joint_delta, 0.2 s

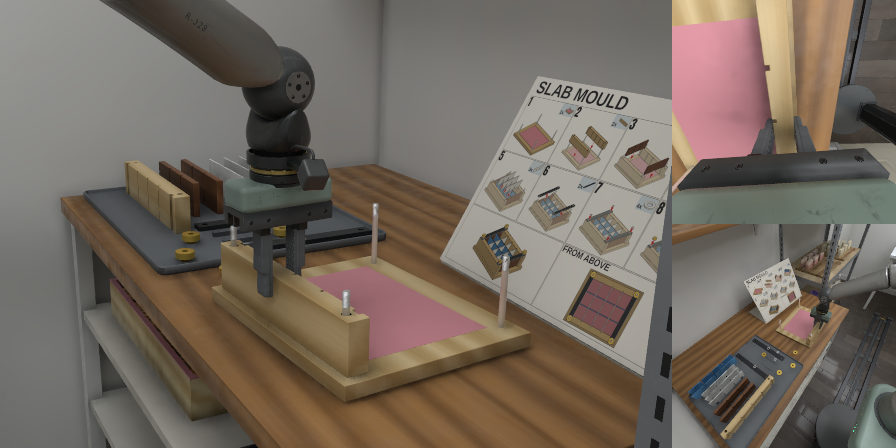R joints -111 -57 -124 100 -56 56 96, 499 -271 67, 0 1 -100, -100 -7 0, 26. Torso joints 584. Base. Camera 125 -1073 400, 47 84 -29, 88 -48 2

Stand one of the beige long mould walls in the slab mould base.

R498502498501497499503512
